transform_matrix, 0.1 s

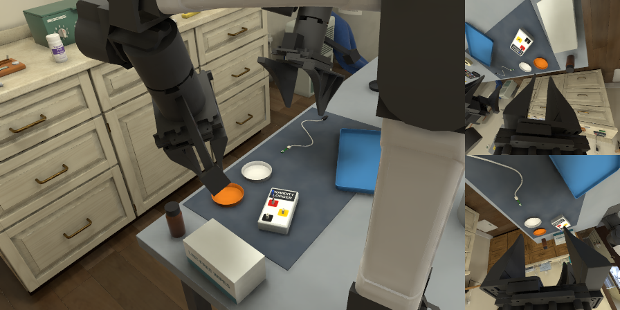R 340 -7 118, -1 51 -86, -98 16 11, 75. L 330 280 164, 13 -38 -91, 68 70 -19, 25. Camera 48 558 464, 53 -62 -58, -79 -60 -9
right matrix: -0.200 -0.980 -0.012 0.340 -0.841 0.165 0.514 -0.007 -0.502 0.113 -0.857 0.118; gripper: 0.075
left matrix: -0.717 0.685 0.133 0.330 0.600 0.702 -0.382 0.280 -0.355 -0.194 -0.914 0.164; gripper: 0.025

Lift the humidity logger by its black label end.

right matrix: -0.075 -0.996 -0.047 0.334 -0.834 0.037 0.550 0.021 -0.546 0.081 -0.834 0.113
left matrix: -0.653 0.745 0.138 0.324 0.639 0.639 -0.427 0.278 -0.406 -0.191 -0.894 0.165; gripper: 0.021
